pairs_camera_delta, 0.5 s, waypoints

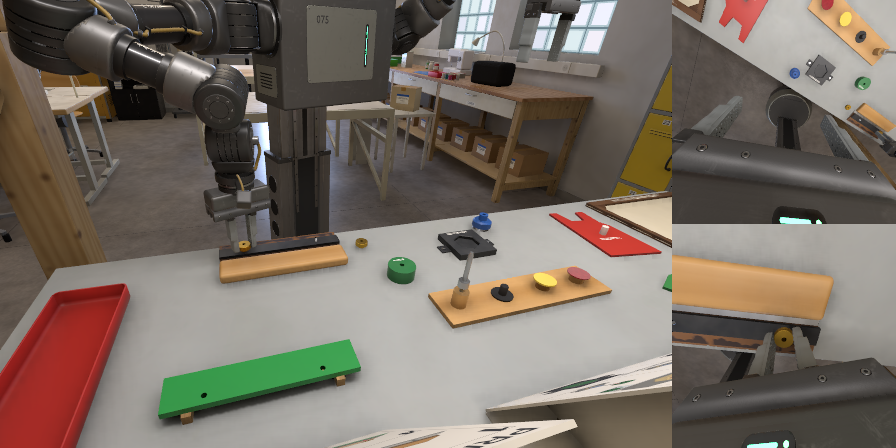R -187 38 692, -2 87 48, -81 27 -53, 25. L 407 -337 685, -3 87 49, -81 26 -52, 110. Camera 414, 3 -87 -49

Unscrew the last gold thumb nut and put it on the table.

R: position x=+0 y=-1 z=-1 rotation rx=+1.7 ry=-54.8 rz=-30.6 grip=-25 | L: position x=+0 y=+0 z=+0 rotation rx=+0.0 ry=-0.1 rz=+0.0
